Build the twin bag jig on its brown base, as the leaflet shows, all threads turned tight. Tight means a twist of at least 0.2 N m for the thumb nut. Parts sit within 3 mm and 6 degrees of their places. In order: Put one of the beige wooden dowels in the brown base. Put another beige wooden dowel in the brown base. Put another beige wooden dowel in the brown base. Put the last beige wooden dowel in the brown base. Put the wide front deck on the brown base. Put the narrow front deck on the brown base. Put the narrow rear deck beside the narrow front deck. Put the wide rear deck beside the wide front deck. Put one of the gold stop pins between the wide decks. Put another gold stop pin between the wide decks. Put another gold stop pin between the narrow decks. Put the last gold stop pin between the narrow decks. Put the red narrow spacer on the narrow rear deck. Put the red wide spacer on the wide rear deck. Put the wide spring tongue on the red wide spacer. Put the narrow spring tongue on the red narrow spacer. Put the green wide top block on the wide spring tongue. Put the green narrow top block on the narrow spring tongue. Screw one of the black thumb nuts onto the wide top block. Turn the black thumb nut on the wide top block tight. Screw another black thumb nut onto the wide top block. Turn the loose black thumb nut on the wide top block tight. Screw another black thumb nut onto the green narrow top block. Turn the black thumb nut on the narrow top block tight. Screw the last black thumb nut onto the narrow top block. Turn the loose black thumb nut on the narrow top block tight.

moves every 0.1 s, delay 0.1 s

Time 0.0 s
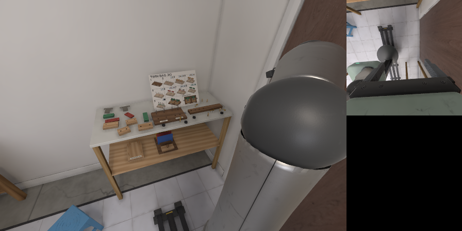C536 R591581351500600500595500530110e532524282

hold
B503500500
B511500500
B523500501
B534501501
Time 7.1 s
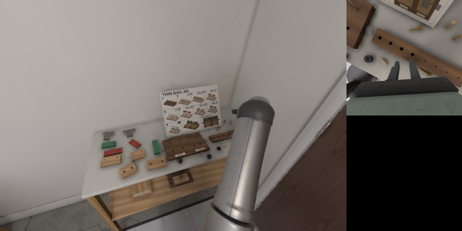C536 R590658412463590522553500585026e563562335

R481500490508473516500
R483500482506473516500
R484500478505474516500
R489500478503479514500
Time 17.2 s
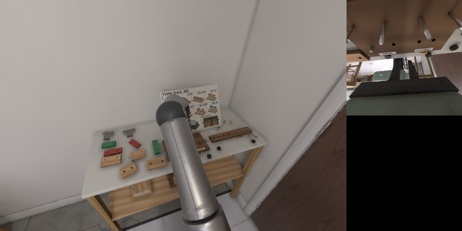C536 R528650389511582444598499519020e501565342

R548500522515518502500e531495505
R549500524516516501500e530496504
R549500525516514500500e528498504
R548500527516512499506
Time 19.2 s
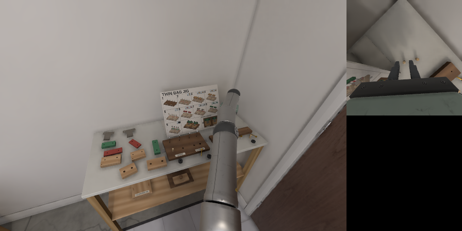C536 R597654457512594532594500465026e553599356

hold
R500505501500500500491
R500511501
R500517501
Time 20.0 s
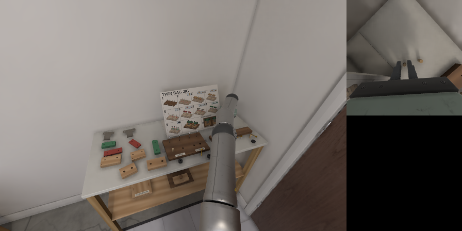C536 R597663458512594532594500465017e552602357

hold
hold
R501500500500500500483
hold
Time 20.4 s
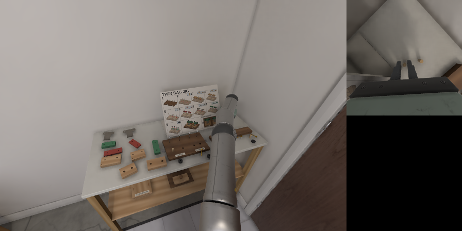C536 R597663458512594532594500465009e552602357

hold
hold
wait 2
R498492498
R496484495
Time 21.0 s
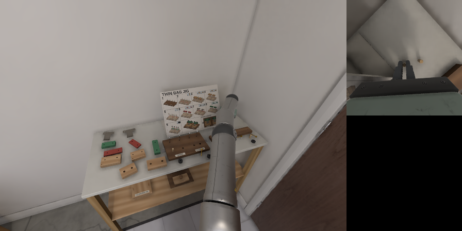C536 R596660457512594532594500465009e552601357

R489480486e472460497
R483482478500501500500
R476484470
R472493463499502500500
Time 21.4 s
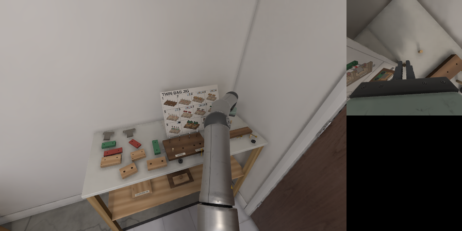C536 R590654448512594533593500464009e537580353

R467498459499502500500
R466500459499502500500
R465501460499502500500
R464501462499502500500
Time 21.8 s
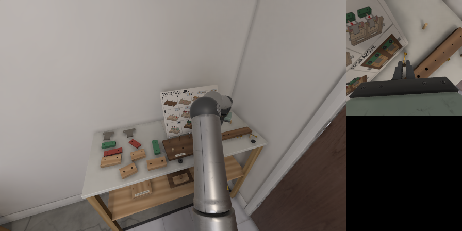C536 R572653428513594532592500461009e522560343

R462500464499502500500
R461500466499502500500e470478476
R460501468499502500500e470482476
R458501469499502500500
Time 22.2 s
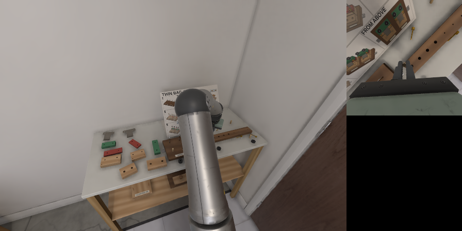C536 R557653415514594532591500459009e509550331

R458500471499502500500
R456500473499502500500
R454500475499502500500
R454500476500502500500
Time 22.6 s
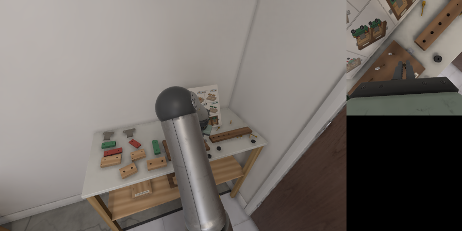C536 R537653403515594530590500456009e498544320

R454501477500502500500
R455501478500502500500e470499475
R463502482
R475503489499501500500
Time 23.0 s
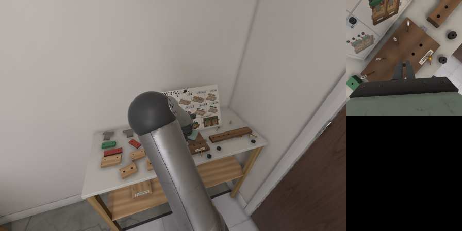C536 R517654393516594530589500453009e486542309

R488503495
R495502498
hold
hold
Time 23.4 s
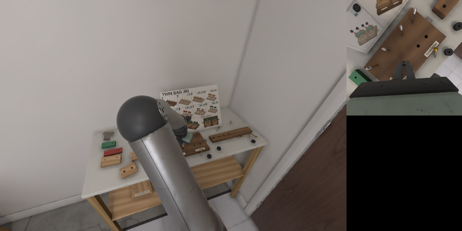C536 R515655392516594529588500453009e483543308

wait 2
R500502501
R500503501
R500504500
R500505499
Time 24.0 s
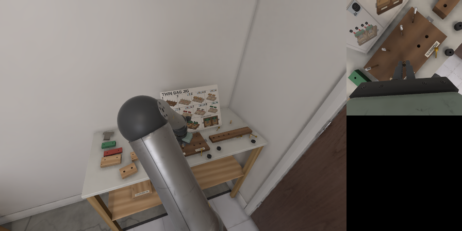C536 R514656392516594530588500453009e483543308

R500505500
R500505500
R499505500
R500504500501500500500
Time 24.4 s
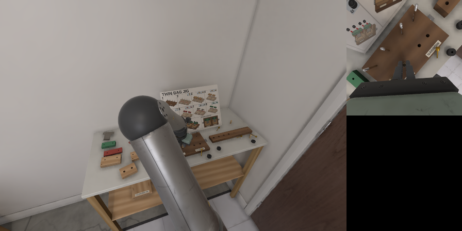C536 R514658392516594529588500453009e483544310

R500504500
R500505500
R500505500
R500505500
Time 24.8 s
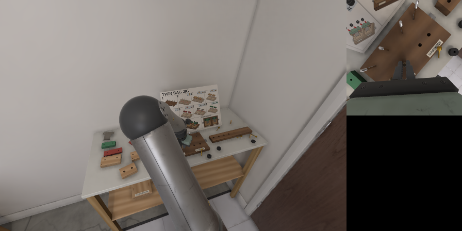C536 R514660392516594530588500453009e484545311

R500505500
R500504500
R500503500
hold
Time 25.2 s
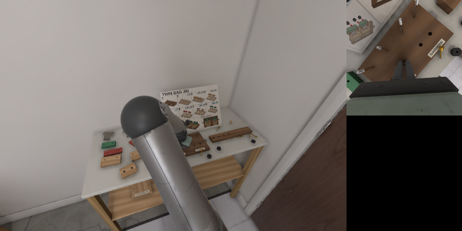C536 R514661392516594530588500453009e484545312

hold
R500500500
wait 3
R500500500500500500511
hold
hold
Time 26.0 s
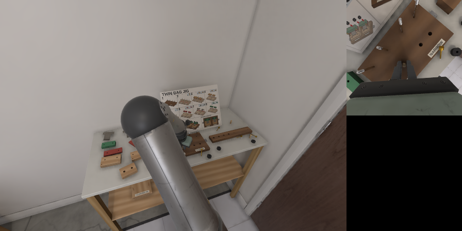C536 R514661392516594530588500453020e484545312

hold
hold
R500495500
R500488500
R505482502
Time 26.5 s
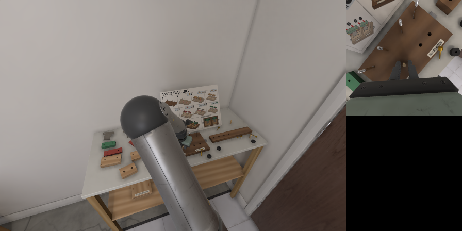C536 R514659392516594530588500453020e484544310

R513480505
R526487511
R538495518
R546500522501500499500
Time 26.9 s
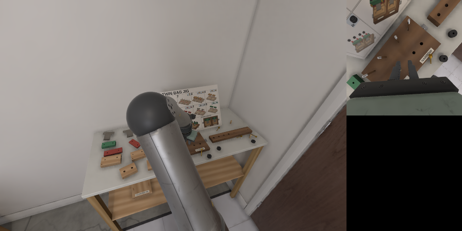C536 R525653397516594530588500453020e490542313

R547500523
R546500524
R546500525501501500500
R544500527502500499500e522513526
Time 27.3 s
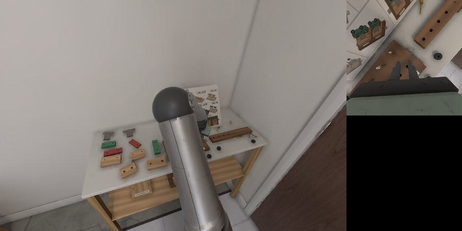C536 R546653408517593531588500452020e502546324

R543500528502500499506
R543501530
R543501530
R541500531501500500500
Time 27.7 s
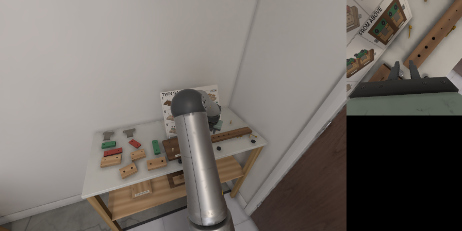C536 R568654423518593533588500452026e513554336

R541500532502500499500
R541500532
R540500533
R540500533501500500500e529534522
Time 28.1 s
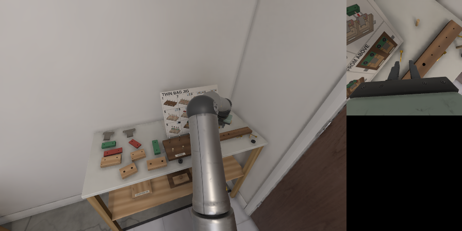C536 R586654437518592534588500452026e526566346

R540500534
R539500534502500499500
R539501533
R532501527
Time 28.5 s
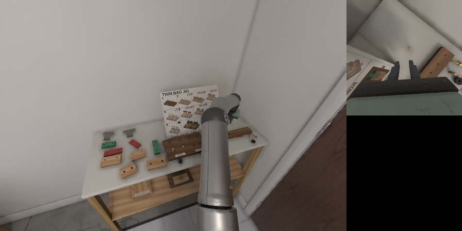C536 R604654451519592534588499452026e542585355

R523501520
R512499511
hold
hold
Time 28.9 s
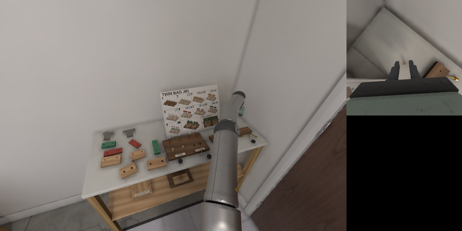C536 R608654455519592535588500452026e553596356

R499500501501500500500
hold
hold
R500505500
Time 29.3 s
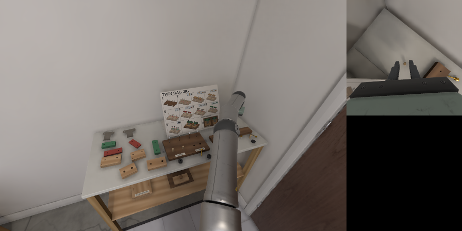C536 R608654455519591536588500452026e553596356

R501511501
R501517501
R501520500
R499515500
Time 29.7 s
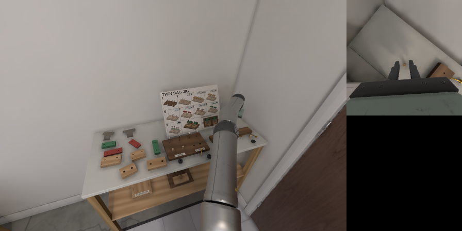C536 R609661455519591536588500452026e553599356

R500508500
R500503500
hold
R500500500500500500474
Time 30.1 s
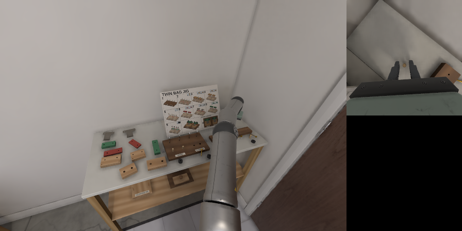C536 R608663456519591536588500452026e553599356

hold
hold
hold
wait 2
R498492499500499500500
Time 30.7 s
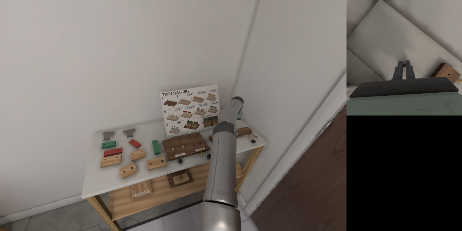C536 R608663455519591536588500452009e553599356

R495484497500498500500
R484478490500494500500
R472479482500489500500
R461485476500485500500
